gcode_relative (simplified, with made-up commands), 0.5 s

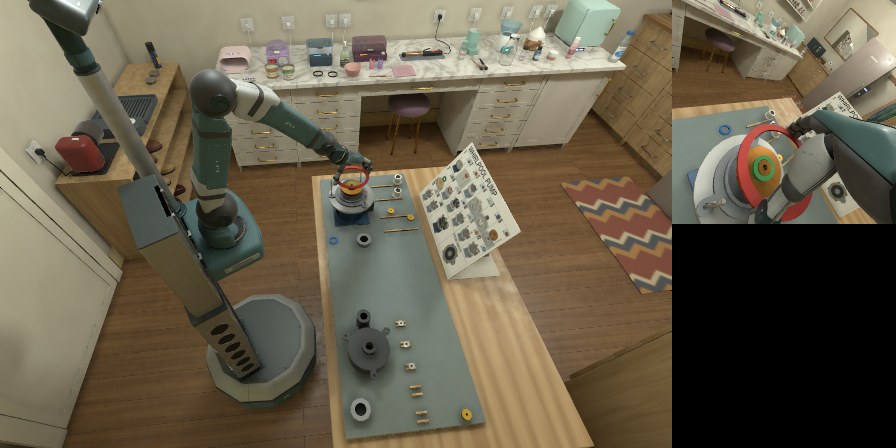R 532 -5 1092, 2 0 -100, 100 -4 2, 96, tips 16 -20 119, 21 113 121, 4 113 122. Base. Camera 6 -718 1921, 34 53 -78, 84 -54 0

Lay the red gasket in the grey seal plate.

G91 G1 X-0.1 Y-0.1 Z-1.6
